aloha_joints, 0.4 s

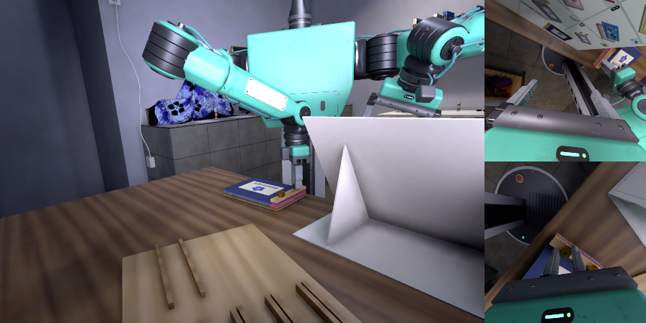R joints 94 2 -122 135 -112 65 28, 247 -3 52, 1 1 -100, 95 32 1, 23. L joints 100 63 -104 132 118 -81 49, 343 218 206, -40 -23 -89, -20 -92 33, 110. Torso joints 595. Base. Camera 1034 52 312, -94 -27 -23, -26 96 -7
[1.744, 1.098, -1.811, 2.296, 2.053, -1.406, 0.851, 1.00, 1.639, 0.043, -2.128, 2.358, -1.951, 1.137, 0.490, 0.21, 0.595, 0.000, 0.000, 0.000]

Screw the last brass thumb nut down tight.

[1.744, 1.097, -1.810, 2.295, 2.053, -1.407, 0.850, 1.00, 1.593, 0.060, -2.117, 2.349, -1.970, 1.177, 0.674, 0.00, 0.595, 0.000, 0.000, 0.000]
